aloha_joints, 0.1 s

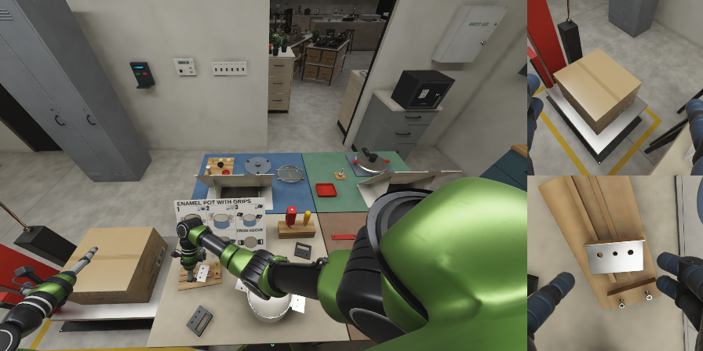R joints -26 27 57 35 -102 64, 509 61 963, 0 -1 -100, 81 -58 1, 74, tips 0 -46 145, 12 45 147, -12 45 146. L joints 31 -1 129 53 -84 68, 562 367 1265, 82 22 -53, 25 -97 0, 126, tips 0 75 145, 12 -74 147, -12 -74 147. Torso joints 839. Base. Camera 105 -39 1848, 61 -35 -71, -50 -87 0
[0.537, -0.024, 2.251, 0.931, -1.462, 1.183, 1.00, 0.000, 0.075, 0.145, 0.012, -0.074, 0.147, -0.012, -0.074, 0.147, -0.462, 0.470, 0.988, 0.614, -1.780, 1.117, 0.59, 0.000, -0.046, 0.145, 0.012, 0.045, 0.147, -0.012, 0.045, 0.146, 0.839, 0.000, 0.000, 0.000]

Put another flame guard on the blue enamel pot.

[0.537, -0.024, 2.251, 0.931, -1.463, 1.183, 1.00, 0.000, 0.075, 0.145, 0.012, -0.074, 0.147, -0.012, -0.074, 0.147, -0.462, 0.472, 0.974, 0.612, -1.770, 1.110, 0.59, 0.000, -0.046, 0.145, 0.012, 0.045, 0.146, -0.012, 0.046, 0.146, 0.839, 0.000, 0.000, 0.000]
